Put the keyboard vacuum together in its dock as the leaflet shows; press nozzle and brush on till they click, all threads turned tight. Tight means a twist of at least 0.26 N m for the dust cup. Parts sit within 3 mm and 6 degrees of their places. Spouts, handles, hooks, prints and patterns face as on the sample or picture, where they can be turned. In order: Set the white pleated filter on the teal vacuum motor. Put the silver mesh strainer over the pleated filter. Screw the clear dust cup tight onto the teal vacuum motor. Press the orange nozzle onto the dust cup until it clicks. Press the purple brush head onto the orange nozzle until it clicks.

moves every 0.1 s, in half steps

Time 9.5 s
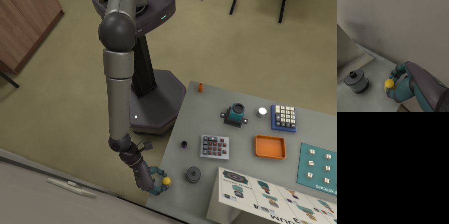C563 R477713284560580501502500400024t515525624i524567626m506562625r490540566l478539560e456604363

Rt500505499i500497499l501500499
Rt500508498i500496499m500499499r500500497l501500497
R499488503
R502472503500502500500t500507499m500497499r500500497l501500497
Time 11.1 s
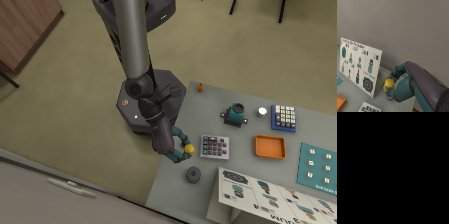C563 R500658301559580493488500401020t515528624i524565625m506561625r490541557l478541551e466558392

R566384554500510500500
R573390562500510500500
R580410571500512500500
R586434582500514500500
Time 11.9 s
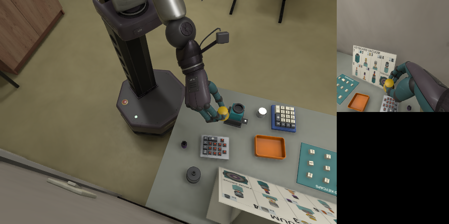C563 R523640321558580485475500403020t515528624i524565625m506562625r490542556l478542551e464543415

R537534543499506498500
R544560553500508500500
R551584561499508498500
R551606565500508500500
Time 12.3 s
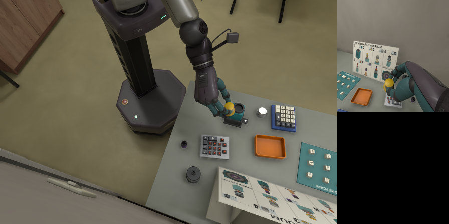C563 R531651330557580482470500404020t515528624i524565625m506562625r490542556l478542551e464546410

R552612567499508498500
R552614567499508498500
R552612567499508498500
R549606562500508500500
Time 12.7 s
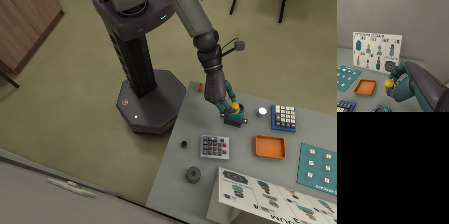C563 R540670340557580479466499406020t515528624i524565625m506562625r490542556l478542551e473555398

R544594556500508500500
R534570543500506500500
R523548533500506500500t502514497r500501500
R513524518
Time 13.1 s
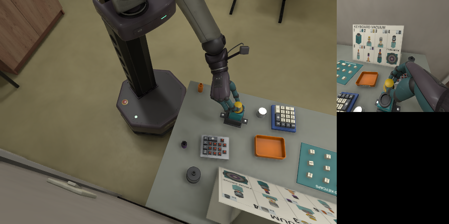C563 R546681347556580477462499407020t515528624i524565625m506561625r490542556l478542551e483565393

hold
R499502503
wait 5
R496498500
hold
hold
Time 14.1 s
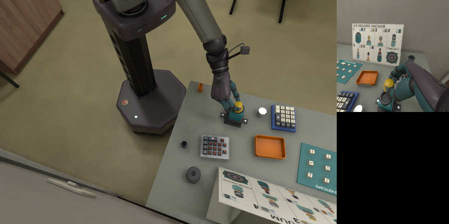C563 R546682348556580477462499408020t516528625i524565625m506561625r490543556l478542550e485566393

R497500499
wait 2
R506500510501500506500
R515502519503500512500
R524508525504500519500e529506514
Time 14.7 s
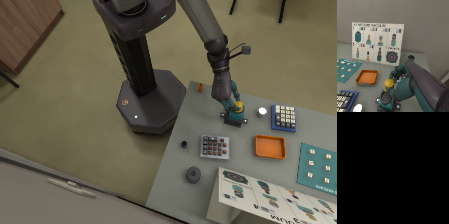C563 R547683349553582477462499407020t516528625i524565625m506561625r490543556l478542550e486566393

R524514525503500521500
R514520517
R507522508501500509500
R499522503
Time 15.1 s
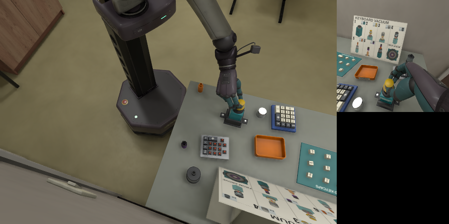C563 R550686352545586478462497407020t516528625i524565625m506561625r490543556l478542550e491568395

R498520501
R498516501
R497514499
R497510499
